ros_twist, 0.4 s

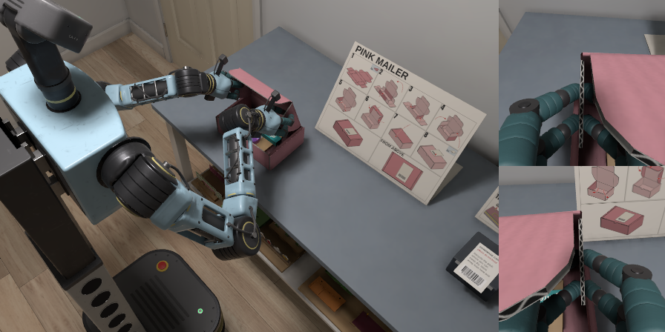R 567 -109 951, 79 0 -61, -2 -100 -1, 0, tips 19 -6 131, 19 6 131, -19 6 131, -19 -6 130. L 559 97 952, 79 6 -61, 9 -100 1, 0, tips 19 6 131, 19 -7 130, -19 -7 130, -19 5 130. Base. Camera -100 -770 1981, 37 47 -80, 75 -66 -4

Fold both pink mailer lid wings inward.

right_twist: {linear: {x: -0.028, y: -0.001, z: -0.050}, angular: {x: 0.02, y: -0.64, z: -0.01}}
right_gripper: {position: 0.000}
right_thumb: {thumb_x: 0.000, thumb_y: 0.000, thumb_z: 0.000}
right_index: {index_x: 0.000, index_y: 0.000, index_z: 0.000}
right_middle: {middle_x: 0.000, middle_y: 0.000, middle_z: 0.000}
right_ring: {ring_x: 0.000, ring_y: 0.000, ring_z: 0.000}
left_twist: {linear: {x: -0.028, y: -0.003, z: -0.050}, angular: {x: 0.01, y: -0.64, z: 0.01}}
left_gripper: {position: 0.000}
left_thumb: {thumb_x: 0.000, thumb_y: 0.000, thumb_z: 0.000}
left_index: {index_x: 0.000, index_y: 0.000, index_z: 0.000}
left_middle: {middle_x: 0.000, middle_y: 0.000, middle_z: 0.000}
left_ring: {ring_x: 0.000, ring_y: 0.000, ring_z: 0.000}
cmd_vel: {linear: {x: 0.000, y: 0.000}, angular: {z: 0.000}}
